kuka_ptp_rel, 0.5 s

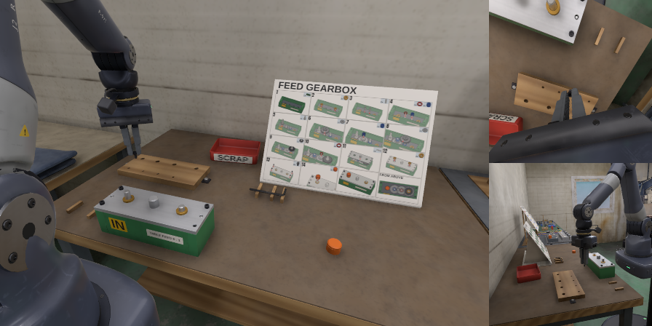R joints -21 31 96 1 53 -16, 449 149 116, 1 1 -100, -59 81 0, 8. Torso joints 542. Base. Camera -19 -273 394, 85 24 -48, 28 -96 2

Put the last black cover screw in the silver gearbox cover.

PTP_REL {A1 10.15, A2 -11.22, A3 13.09, A4 -0.30, A5 -1.85, A6 -47.54}
GRIP(0.0)
